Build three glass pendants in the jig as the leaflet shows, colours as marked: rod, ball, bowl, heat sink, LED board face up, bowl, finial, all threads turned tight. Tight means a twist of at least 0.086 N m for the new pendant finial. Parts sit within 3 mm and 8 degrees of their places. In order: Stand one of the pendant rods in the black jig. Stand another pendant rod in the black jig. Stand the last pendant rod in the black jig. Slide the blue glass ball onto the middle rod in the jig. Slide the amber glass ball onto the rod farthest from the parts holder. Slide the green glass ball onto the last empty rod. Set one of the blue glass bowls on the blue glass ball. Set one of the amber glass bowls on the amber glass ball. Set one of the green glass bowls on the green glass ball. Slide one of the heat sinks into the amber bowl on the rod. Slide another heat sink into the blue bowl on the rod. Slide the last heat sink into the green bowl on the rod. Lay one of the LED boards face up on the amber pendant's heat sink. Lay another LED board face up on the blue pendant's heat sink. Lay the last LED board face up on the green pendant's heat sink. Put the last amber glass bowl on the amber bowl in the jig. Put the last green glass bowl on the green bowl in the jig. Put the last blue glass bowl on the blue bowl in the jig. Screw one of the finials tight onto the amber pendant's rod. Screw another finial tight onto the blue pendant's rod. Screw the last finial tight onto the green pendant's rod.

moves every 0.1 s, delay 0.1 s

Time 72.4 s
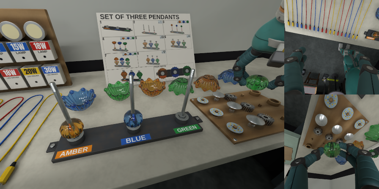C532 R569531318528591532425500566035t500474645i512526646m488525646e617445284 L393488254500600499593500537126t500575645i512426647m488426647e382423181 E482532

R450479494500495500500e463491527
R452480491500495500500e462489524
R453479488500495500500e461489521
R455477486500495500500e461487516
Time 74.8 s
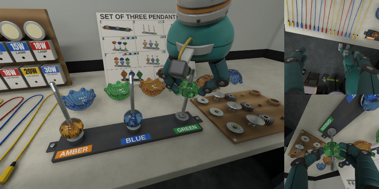C532 R526535309522591536415500552035t500474645i512526646m488525646e577447307 L393488254500600499593500537126t500575645i512426647m488426647e382423181 E482532

R501532499e493522505
R500520499
R500509500
hold
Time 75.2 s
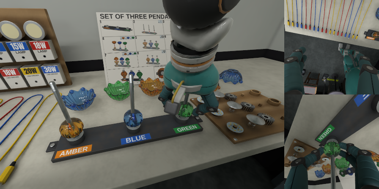C532 R525547309522591536415500552035t500474645i512526646m488525646e573456310 L393488254500600499593500537126t500575645i512426647m488426647e382423181 E482532

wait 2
R500501500t500508498i500493498m500494498
Rt500503500i500498500m500498500
Rt500499500i500501500m500501500
Rt500498500i500502500m500502500
Rt500497500i500503500m500503500
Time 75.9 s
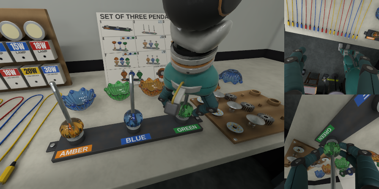C532 R525547309522591536415500552036t500473645i512526647m488526647e574457310 L393488254500600499593500537126t500575645i512426647m488426647e382423181 E482532

Rt500496500i500504500m500504500
Rt500493500i500507500m500508500
Rm500506500
hold
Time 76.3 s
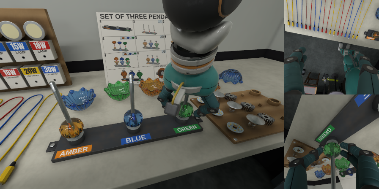C532 R526547309522591536415500552045t500468645i512531647m488531646e574457310 L393488254500600499593500537126t500575645i512426647m488426647e382423181 E482532

hold
hold
Ri500501500
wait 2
R500489500t500492500i500508500m500509500
R500477500t500483500i500517500m500517500
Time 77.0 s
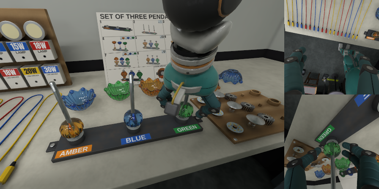C532 R526547309522591536415500552053t500464645i512535646m488535646e574457310 L393488254500600499593500537126t500575645i512426647m488426647e382423181 E482532

R499461500t500478500i500524500m500524500
R497450501499500500500t500480500i500521500m500520500
R486446505498499501500e503464491
R473453508496497501500
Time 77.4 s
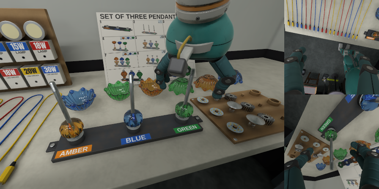C532 R524529310521591536414500552101t500441646i512559647m488559647e577447307 L393488254500600499593500537126t500575645i512426647m488426647e382423181 E482532

R457470511493496502500
R446489514491495503500
R441503515491494504500
R440509515491493504500
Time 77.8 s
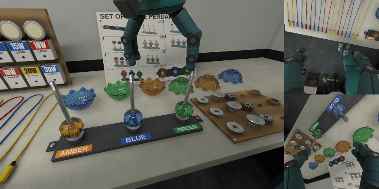C532 R505518315516595527411502546107t500438646i512562647m488561647e569440307 L393488254500600499593500537126t500575645i512426647m488426647e382423181 E482532

R441512515491493504500e457517503
R442513515491494505500e456518500
R441512515492494505500
R442514515492494505500
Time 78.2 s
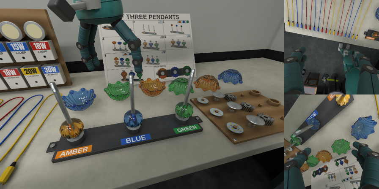C532 R479523321508599514407502537107t500437646i512562647m488561647e550448308 L393488254500600499593500537126t500575645i512426647m488426647e382423181 E482532

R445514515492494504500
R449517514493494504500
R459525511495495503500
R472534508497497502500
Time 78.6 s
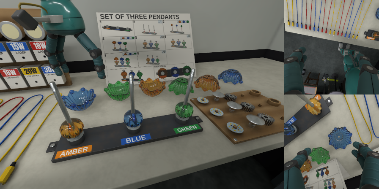C532 R456530326502600502404501528107t500437646i512562647m488561647e528459304 L393488254500600499593500537126t500575645i512426647m488426647e382423181 E482532

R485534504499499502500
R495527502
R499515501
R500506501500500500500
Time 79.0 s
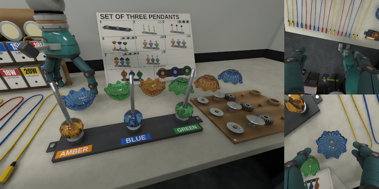C532 R450542328500600500404500527107t500437646i512562647m488561647e518470299 L393488254500600499593500537126t500575645i512426647m488426647e382423181 E482532

hold
hold
R500488500e502489502
R501475500
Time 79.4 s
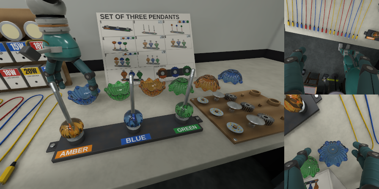C532 R450543328500600499404500527107t500437646i512562647m488561647e518471299 L393488254500600499593500537126t500575645i512426647m488426647e382423181 E482532

R500459501
R500449500
R500443501
R500445500e499469496
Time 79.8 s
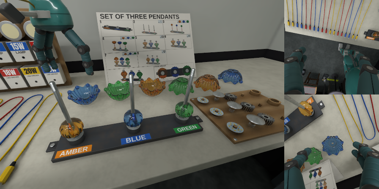C532 R450524328500600500404500527107t500437646i512562647m488561647e519461300 L393488254500600499593500537126t500575645i512426647m488426647e382423181 E482532

R500456500
R500470500
R500487500
hold
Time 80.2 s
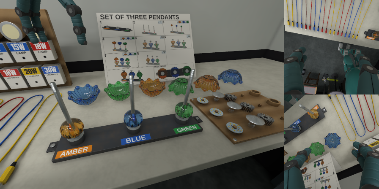C532 R450507328500600500404500526107t500437646i512562647m488561647e519452299 L393488254500600499593500537126t500575645i512426647m488426647e382423181 E482532

hold
hold
B500502500
B500509502
R499500500 B499515503
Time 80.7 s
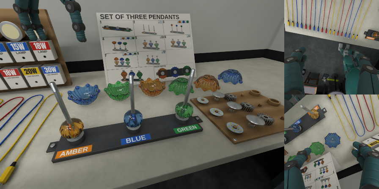C532 R450507328500600500404500526107t500437646i512562647m488561647e519451298 L393488254500600499593500537126t500575645i512426647m488426647e382423181 E482532

B499517504
B500512503
hold
hold
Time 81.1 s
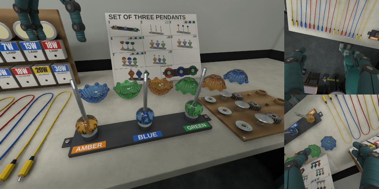C532 R450507328500600500404500526107t500437646i512562647m488561647e520451299 L393488254500600499593500537126t500575645i512426647m488426647e383423181 E482532

hold
hold
hold
hold
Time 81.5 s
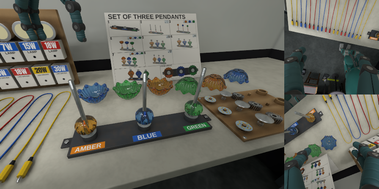C532 R450507328500600500404500527107t500437646i512562647m488561647e519451298 L393488254500600499593500537126t500575645i512426647m488426647e382423181 E482532

hold
hold
hold
hold
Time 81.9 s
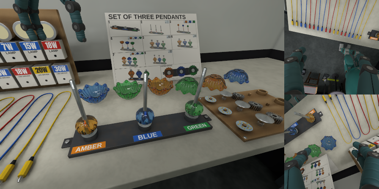C532 R450507328500600500404500526107t500437646i512562647m488561647e519451298 L393488254500600499593500537126t500575645i512426647m488426647e382423181 E482532

R502505503500507500500
R506511507500515500500
R509517511500523500500
R511521513500530500500
